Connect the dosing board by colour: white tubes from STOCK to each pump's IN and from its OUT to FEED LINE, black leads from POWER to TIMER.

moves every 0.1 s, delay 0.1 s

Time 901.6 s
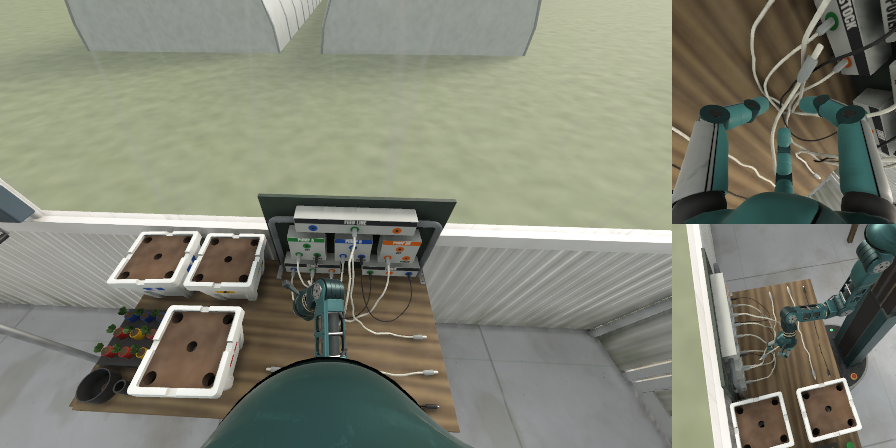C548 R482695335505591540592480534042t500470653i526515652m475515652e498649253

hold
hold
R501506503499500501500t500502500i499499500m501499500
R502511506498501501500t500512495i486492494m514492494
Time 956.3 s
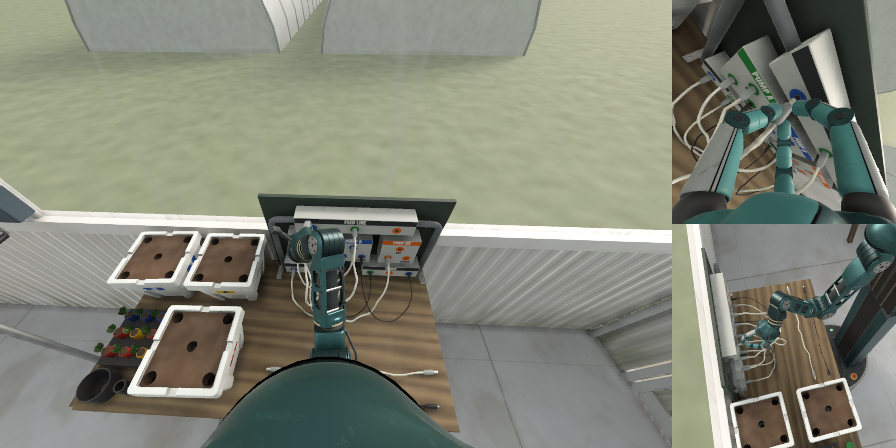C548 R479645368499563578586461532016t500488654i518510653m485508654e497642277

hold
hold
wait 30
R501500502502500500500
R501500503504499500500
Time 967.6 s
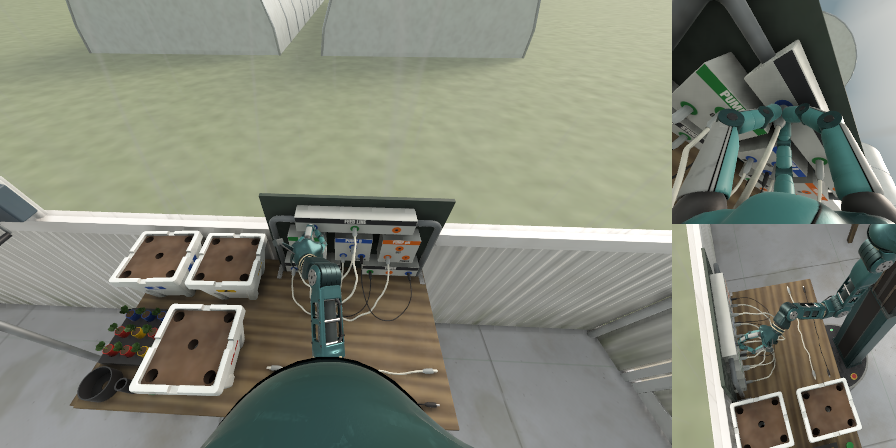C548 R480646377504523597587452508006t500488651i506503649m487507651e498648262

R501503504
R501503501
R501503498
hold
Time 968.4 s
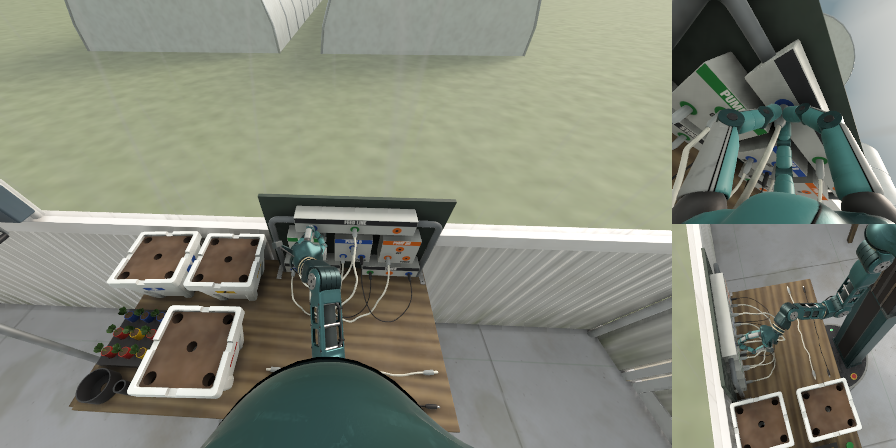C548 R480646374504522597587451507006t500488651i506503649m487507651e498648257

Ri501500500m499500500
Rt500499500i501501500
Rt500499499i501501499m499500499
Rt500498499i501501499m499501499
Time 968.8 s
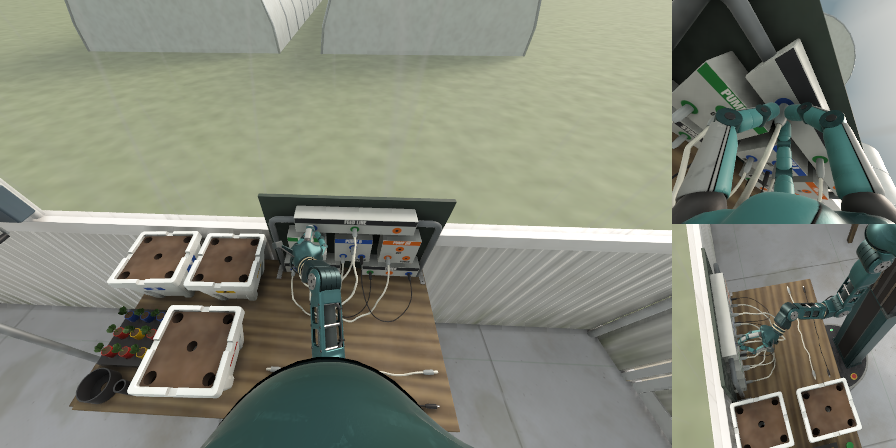C548 R480647374504522597587451507012t500485652i509505650m485509652e498648257

Ri501501499m498501500
Rt500498500m498501500
R500498496499500500500t500500501i500500499
R500494490498500500500t500501500
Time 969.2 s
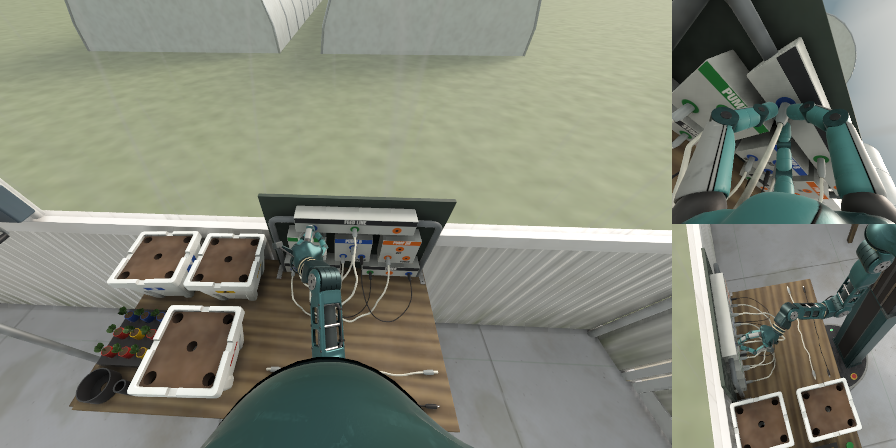C548 R480647373504523597587451508016t500483651i511506650m484510652e498648257

R498489483495498500500t500501500i501501500
R496486476492496500500t500498500i505503502
R494489470491493500500t500497501i506503503
R491496466491490499500
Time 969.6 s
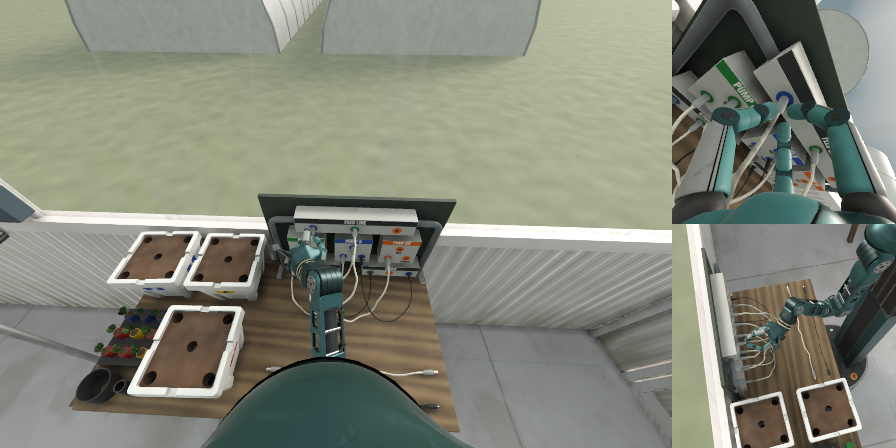C548 R479643365500532595587452516018t500482651i513507650m483510652e498649256

R489504464493488499500t500498501i503502502m499500501
R488512463495486499500i502501501
R489515466498486499500
R490514472499488500500
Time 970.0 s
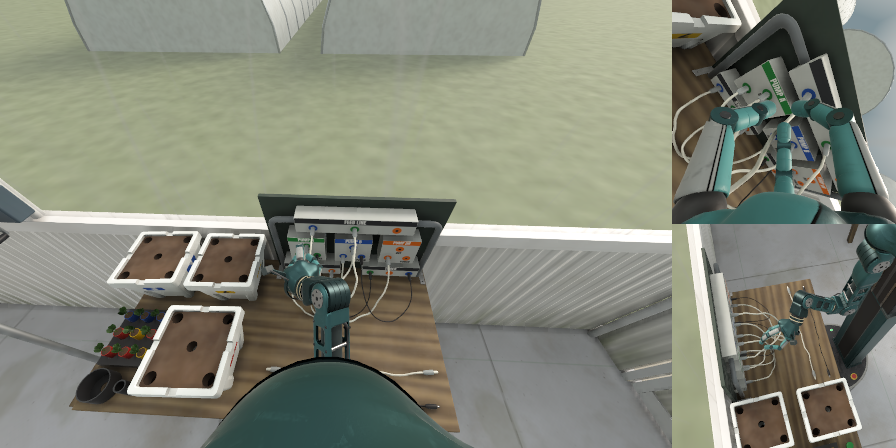C548 R474646348483540590581453536023t500480652i517510652m482510653e498649249

R493510482500492500500
R497505492500496500500
hold
hold
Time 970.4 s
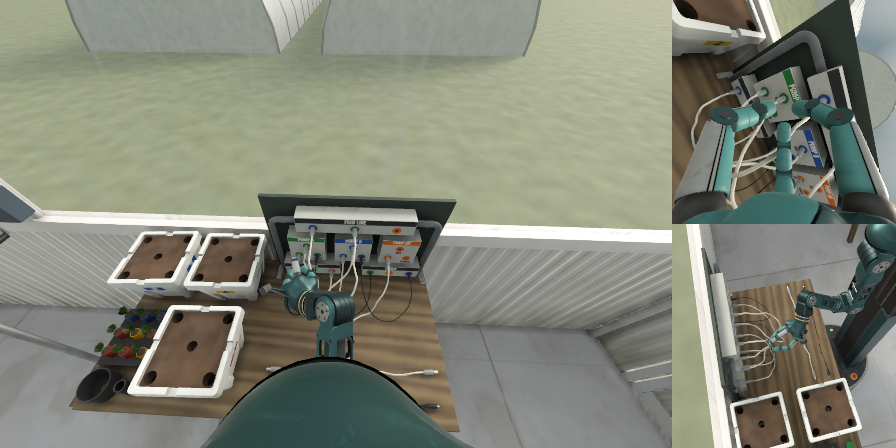C548 R471649342474540588577453544024t500480652i517510652m482510653e499649241

hold
hold
B499500500
B491500500
B480500500
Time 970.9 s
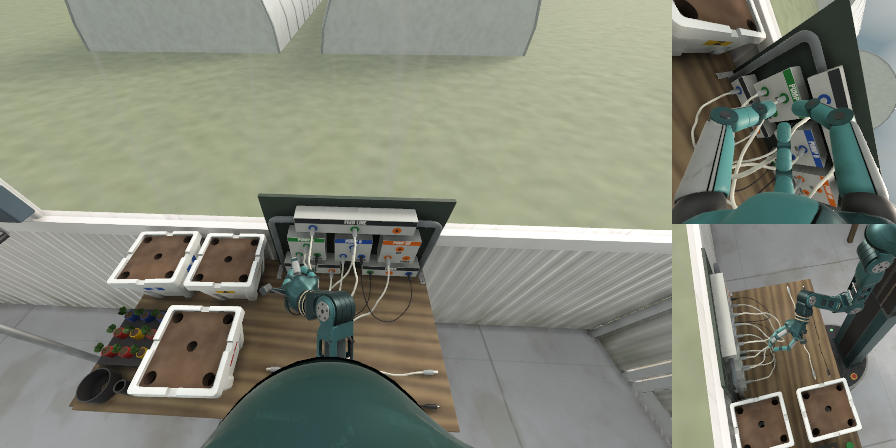C548 R471649342474541588577453544024t500480652i517510652m482510653e499649241

B475500500
B482500500
hold
hold
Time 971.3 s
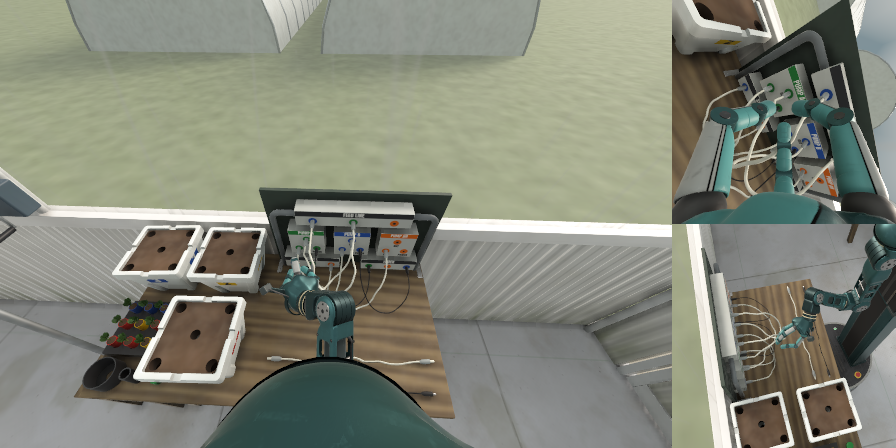C548 R471649342474541588577453544024t500480652i517510652m482510653e499649241

hold
hold
hold
hold
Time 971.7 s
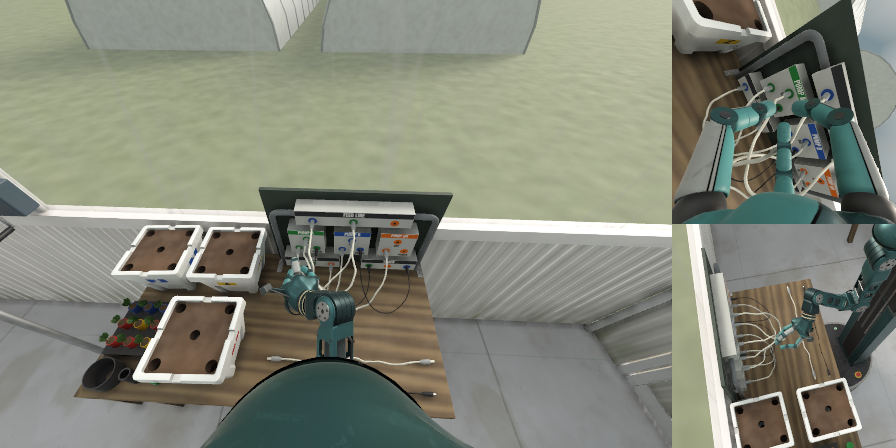C548 R471650341474541587577454544024t500480652i517510652m482510653e499649239

hold
R500501501
hold
hold
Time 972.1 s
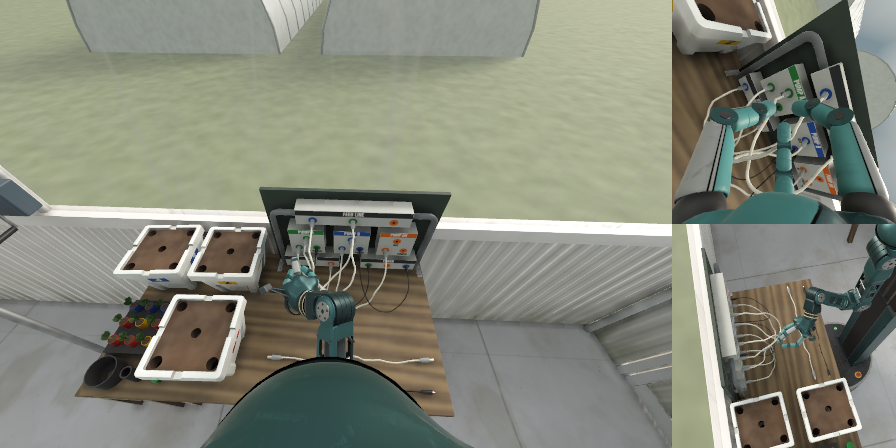C548 R471649342474540588577453544024t500480652i517510652m482510653e498650242

R498507492499496500500
R496516481499492500500
R494526473498487499500
R492534468497484498500
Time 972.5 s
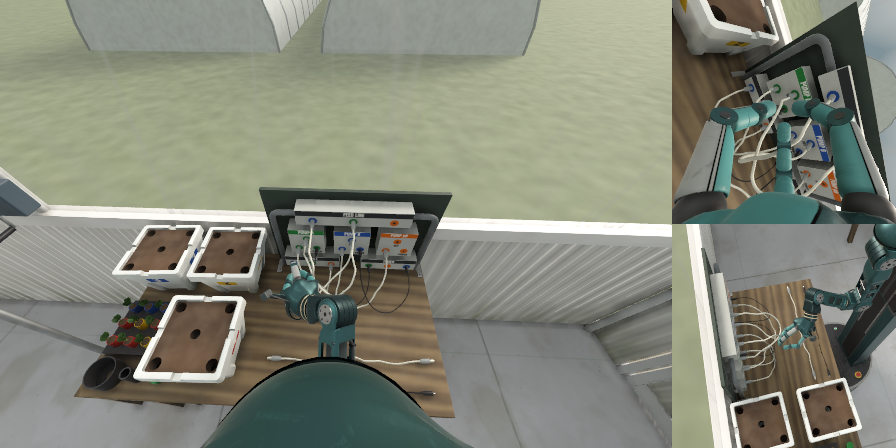C548 R470653338469541586574454549024t500480652i517510652m482510653e498649238

R491537467496482498500
R492537467496482498500
R492536467497482499500
R491537466497482498500
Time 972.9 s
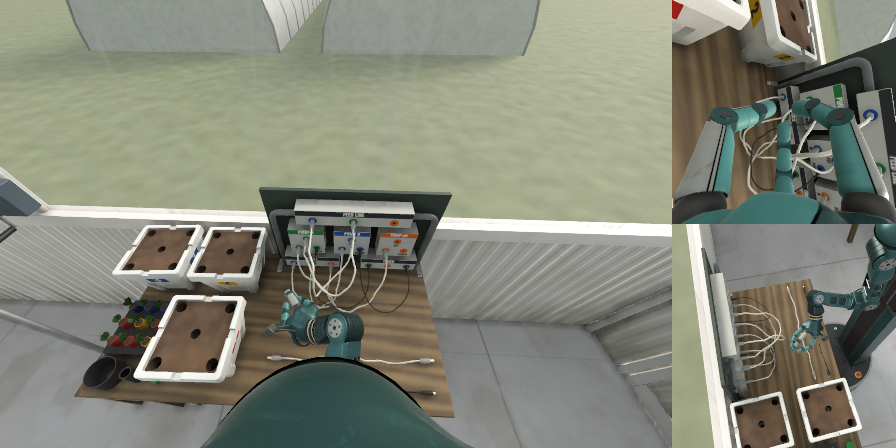C548 R466669323449547573557455569024t500480652i517510652m482510653e497648230

R491536467497482497500
R491536468496482497500
R492537469497483497500
R492537469497483497500
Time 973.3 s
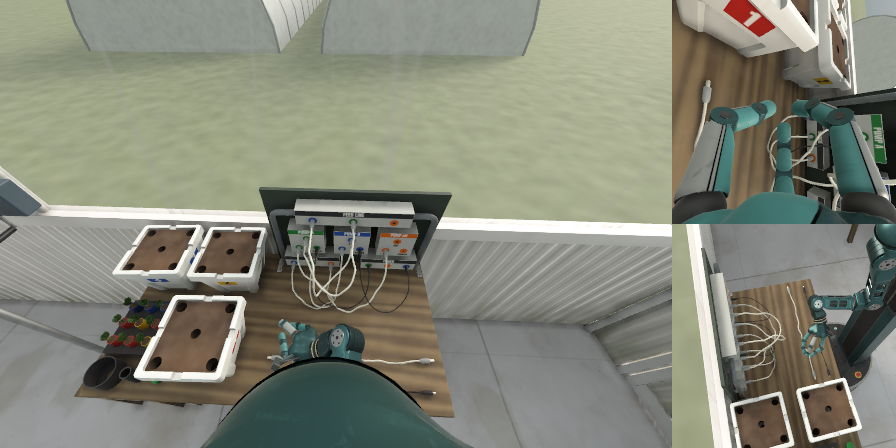C548 R461685308433551554535457583024t500480652i517510652m482510653e496648227

R491537469497482497500
R492537470498482497500
R492539470498482496500
R492539471498483496500
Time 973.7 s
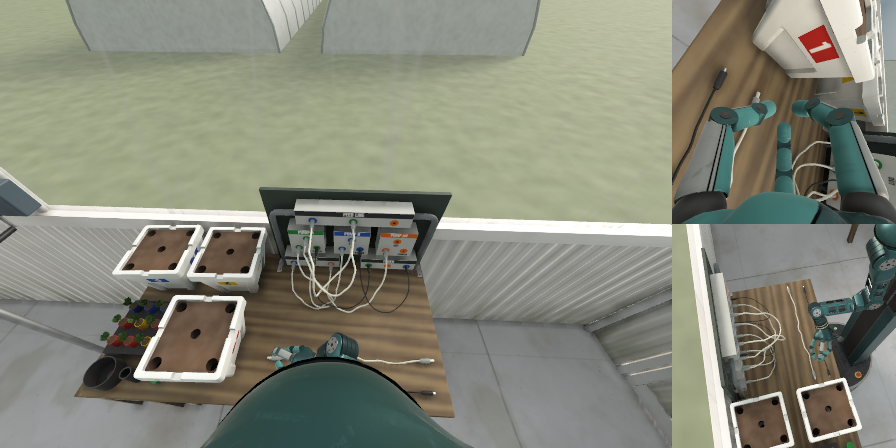C548 R457702294424555533509459591024t500480652i517510652m482510653e497648227

R493537476499486496500
R495533481500489497500
R497524489500493498500
R499516495500496498500
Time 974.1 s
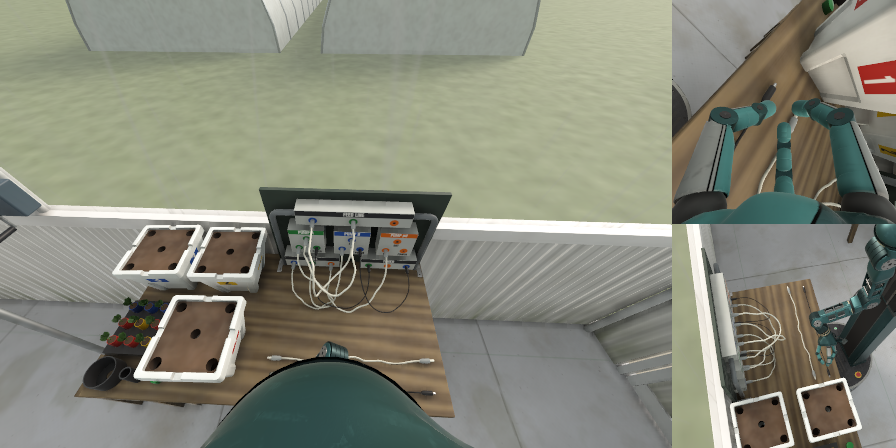C548 R454718282421559515487460591024t500480652i517510652m482510653e499648230

R500508498500499499500
R500502500
hold
hold
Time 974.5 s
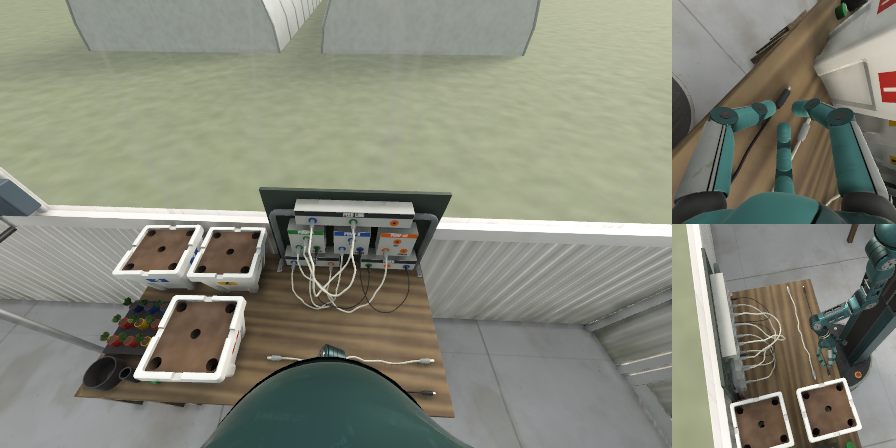C548 R454723281421560513484460590024t500480652i517510652m482510653e499649232

R500500500
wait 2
R493501501t500502500i497498499m503498499
R486503502500499500500t500507497i490494495m510494495
R483503503t500503499i496498498m504497498
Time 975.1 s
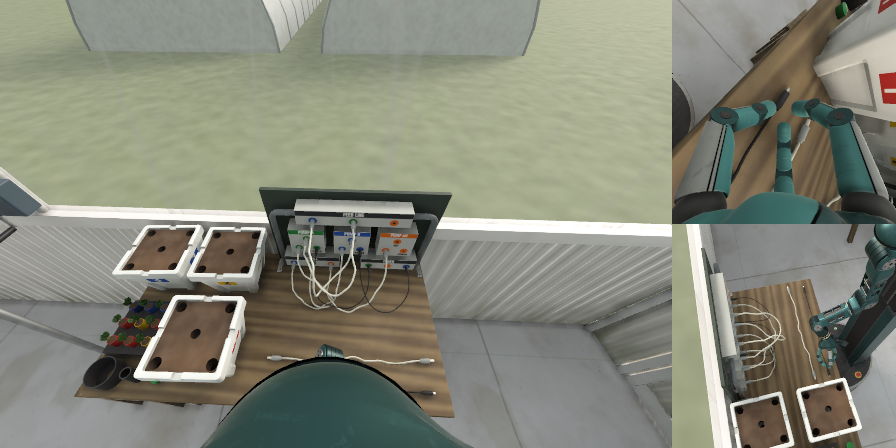C548 R452723281421560513484460590021t500481652i516509652m483510652e499649232

R484503502t500499501i502501501m498501501
R489507501
R495511501
R499510500i502501501
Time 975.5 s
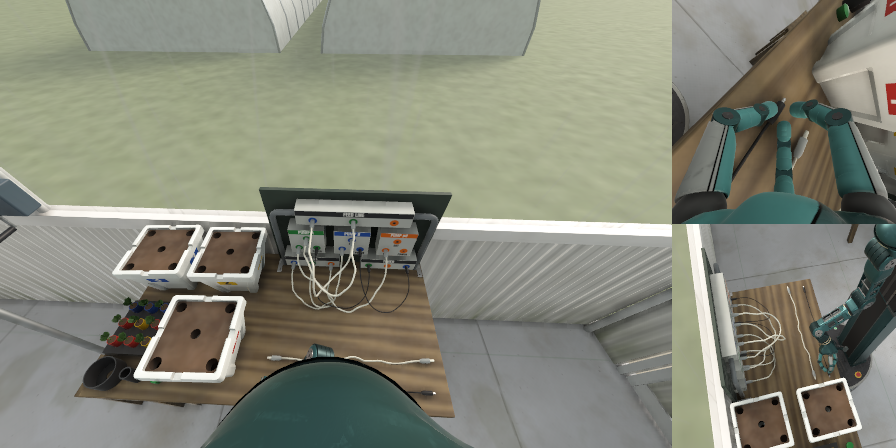C548 R446726282421560512483460590019t500482652i515509652m484509652e500649235

R500507500
R500504501
hold
Rt500497501
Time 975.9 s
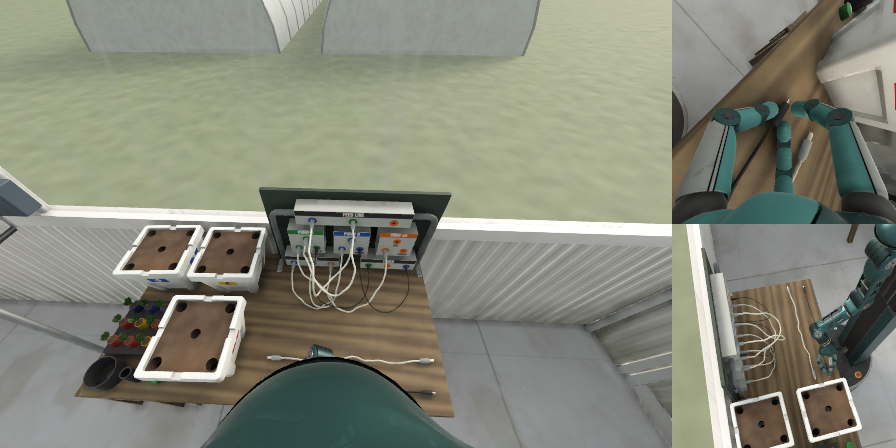C548 R446728282421560512483460590019t500483652i516509652m484509652e499649238

hold
Rt500509500m510494499
Rt500519496m517490492
Rt500517497m515491493
Rt500513496m512492493
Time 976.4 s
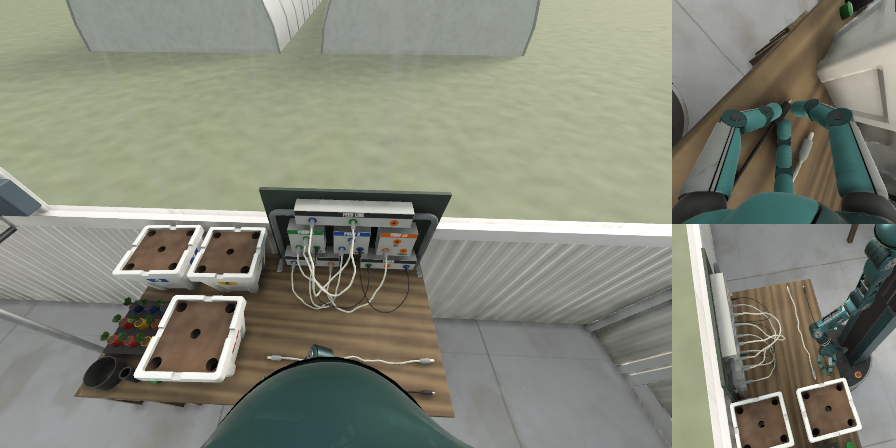C548 R446728282421560512483460590013t500488653i516509652m487507653e500649238

Rt500511496m512492493
Rm513491492
Rm513491492
hold
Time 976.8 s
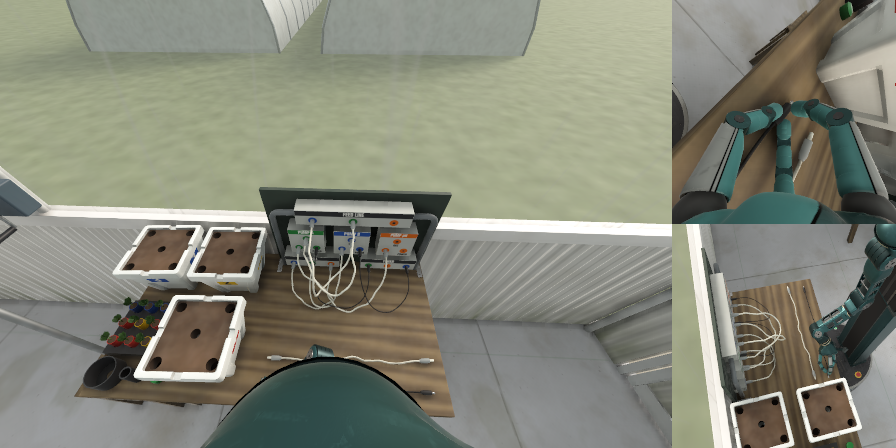C548 R446728282421560512483460590013t500489654i516509652m487508653e500649238

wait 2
R500493502500501500500
R501481505499503501500
R502467510499505503500
R503457513499508505500
